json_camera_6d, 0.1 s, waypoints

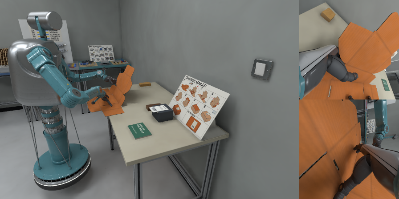R -333 25 1413, 55 61 57, -41 -39 82, 96, tips 14 -37 106, 22 131 106, 4 130 108. L -317 -140 1546, 41 49 -77, -78 -24 -57, 45, tips 15 -17 124, 21 -77 125, 3 -77 125. Base. Camera 1366, 1 -92 -40
{"right": {"position": [-0.333, 0.025, 1.413], "rotation": [-0.725, 0.688, -0.033, -0.410, -0.392, 0.823], "gripper": 0.096, "thumb": [0.014, -0.037, 0.106], "index": [0.022, 0.131, 0.106], "middle": [0.004, 0.130, 0.108]}, "left": {"position": [-0.317, -0.140, 1.546], "rotation": [0.466, -0.837, -0.287, -0.784, -0.241, -0.572], "gripper": 0.045, "thumb": [0.015, -0.017, 0.124], "index": [0.021, -0.077, 0.125], "middle": [0.003, -0.077, 0.125]}, "base": [0.000, 0.000, 0.000]}

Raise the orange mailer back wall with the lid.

{"right": {"position": [-0.334, 0.034, 1.414], "rotation": [-0.729, 0.683, -0.035, -0.408, -0.393, 0.824], "gripper": 0.096, "thumb": [0.022, -0.036, 0.107], "index": [0.026, 0.127, 0.109], "middle": [0.004, 0.129, 0.109]}, "left": {"position": [-0.330, -0.142, 1.543], "rotation": [0.404, -0.846, -0.349, -0.826, -0.173, -0.537], "gripper": 0.044, "thumb": [0.015, -0.017, 0.124], "index": [0.021, -0.073, 0.125], "middle": [0.003, -0.076, 0.125]}, "base": [0.000, 0.000, 0.000]}
